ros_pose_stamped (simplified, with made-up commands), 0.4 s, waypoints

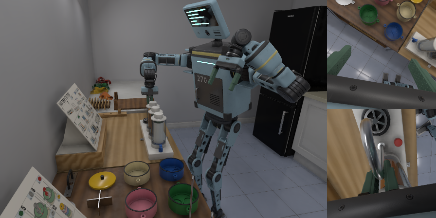R 423 -196 201, 0 1 -100, -94 35 0, 11. L 395 391 454, 44 -1 -90, 0 -100 1, 110. Base. Camera 1079 1010 654, -51 -79 -33, -85 53 1
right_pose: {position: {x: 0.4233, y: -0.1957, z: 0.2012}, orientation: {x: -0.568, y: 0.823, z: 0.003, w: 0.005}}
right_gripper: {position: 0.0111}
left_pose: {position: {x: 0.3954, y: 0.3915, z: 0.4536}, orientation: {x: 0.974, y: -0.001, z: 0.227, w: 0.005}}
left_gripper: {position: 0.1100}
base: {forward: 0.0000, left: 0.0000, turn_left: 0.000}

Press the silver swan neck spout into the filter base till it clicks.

right_pose: {position: {x: 0.4241, y: -0.1963, z: 0.1849}, orientation: {x: -0.568, y: 0.823, z: 0.003, w: 0.004}}
right_gripper: {position: 0.0005}
left_pose: {position: {x: 0.3961, y: 0.3915, z: 0.4531}, orientation: {x: 0.974, y: -0.001, z: 0.227, w: 0.005}}
base: {forward: -0.0001, left: 0.0001, turn_left: 0.000}
